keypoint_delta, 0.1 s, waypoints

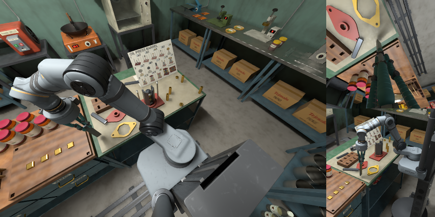R -423 551 249, -3 100 3, 68 4 -74, 20. Base. Camera 746, 0 83 55, 100 0 0

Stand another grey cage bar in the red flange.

R524492515505501492491500509 B500500500
